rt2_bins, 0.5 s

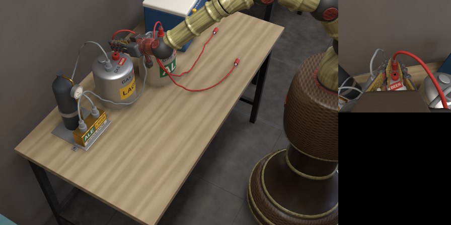R 924 128 288, 83 -36 -42, -39 -92 0, 19. Base. Camera 314 1349 1460, 19 -61 -77, -96 -29 -1

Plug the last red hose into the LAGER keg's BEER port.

0 127 130 109 129 126 128 255 128 128 128
